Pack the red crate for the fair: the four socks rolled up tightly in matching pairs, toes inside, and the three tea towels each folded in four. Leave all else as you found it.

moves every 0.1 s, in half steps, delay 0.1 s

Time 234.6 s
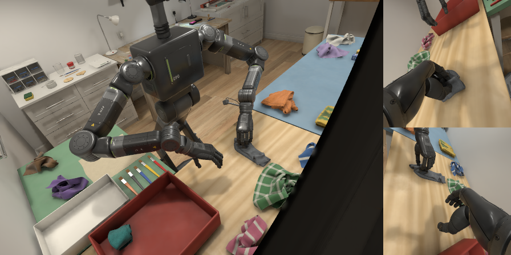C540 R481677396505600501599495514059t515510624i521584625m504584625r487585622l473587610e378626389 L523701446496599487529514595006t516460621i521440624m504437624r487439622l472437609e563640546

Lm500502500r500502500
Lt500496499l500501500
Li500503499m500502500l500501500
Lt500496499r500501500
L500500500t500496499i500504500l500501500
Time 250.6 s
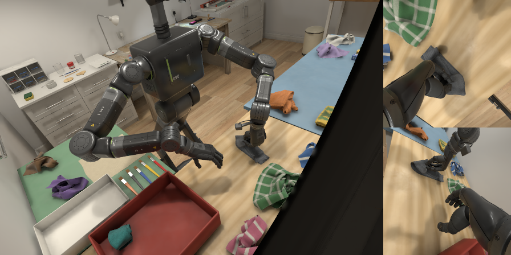C540 R481677396505600501599495514059t515510624i521584625m504584625r487585622l473587610e378626389 L528693440467567566469426559000t516459623i521444625m504445625r487448622l472447609e560632497

hold
L504502493505496503500
L510506487510492506500
L512506484512490507500
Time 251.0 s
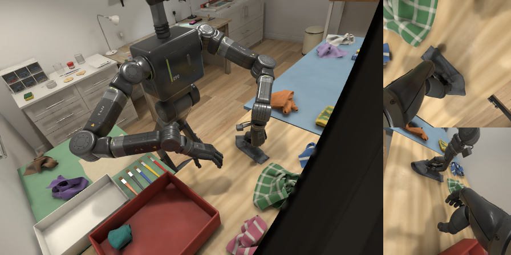C540 R481677396505600501599495514059t515510624i521584625m504584625r487585622l473587610e378626389 L528693439464565567469424557000t516459623i521444625m504445625r487448622l472447609e559632496

L511506486512492507500
L510508487509496505500
L507510488505498503500
L507512488505500503500
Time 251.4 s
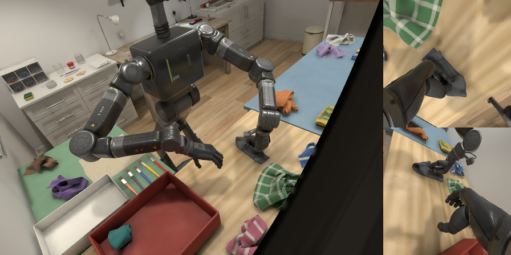C540 R481677395505600501599495514059t515510624i521584625m504584625r487585622l473587610e378626389 L530695435458557570471418549000t516459623i521444625m504445625r487448622l472447609e556632491

L506512490505500503500
L504508493500500500500t500495498i499503499m500499500r500497500l500497500
L504502498495500497500t500504500i500497500m500495500r500492500l500493500
L502500501495500497500t499510502i500493501m500492501r500489500l500490500
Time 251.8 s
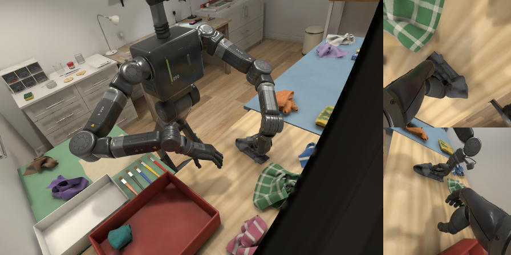C540 R481677395505600501599495514059t515510624i521584625m504584625r487585622l473587610e378626389 L531698433457555572471417548000t515459623i521444625m504444625r487447622l472445609e552633487

L501498503495500497500t500512502i500492501m500492501l500491500
L502498501488500493500i500494500r500494500l500493500
L503496499478500487500t500504500m500498500
L502496501473500484500e531492537
